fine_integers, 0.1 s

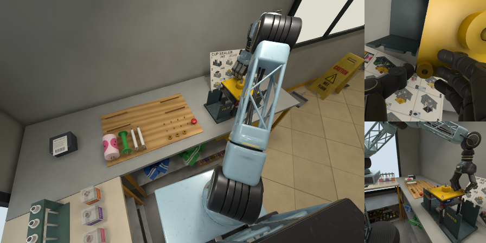R 735 -515 225, -1 0 -100, -25 97 0, 37, tips 0 -31 176, 30 28 178, 0 29 178, -30 29 178. Base. Head -19 53. Camera 10 179 889, 57 -20 -80, -33 -94 0
73538,-51486,22548,3979,-31060,-19,3700,0,-3105,17561,3034,2846,17792,0,2924,17828,-3034,2886,17802,0,0,0,-3346,9270

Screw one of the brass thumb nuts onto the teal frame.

73550,-51497,22525,9715,-29809,-114,3729,0,-3083,17562,3034,2795,17817,0,2937,17824,-3034,2904,17804,0,0,0,-3349,9270
